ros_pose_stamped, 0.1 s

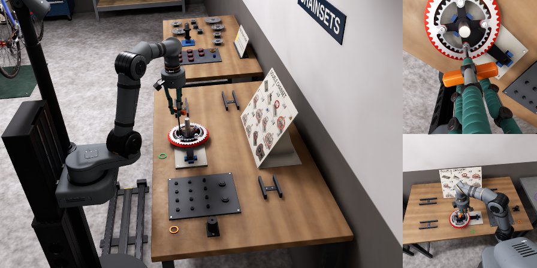R 415 301 190, 0 1 -100, 99 -14 0, 27. Base. Camera 455 -1169 1070, 3 82 -57, 100 -8 -5
pose: {position: {x: 0.4152, y: 0.3013, z: 0.1899}, orientation: {x: -0.756, y: -0.655, z: -0.003, w: 0.001}}
gripper: {position: 0.0270}
base: {forward: 0.0000, left: 0.0000, turn_left: 0.000}

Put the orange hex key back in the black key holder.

pose: {position: {x: 0.4152, y: 0.3013, z: 0.1949}, orientation: {x: -0.756, y: -0.655, z: -0.003, w: 0.002}}
gripper: {position: 0.0003}
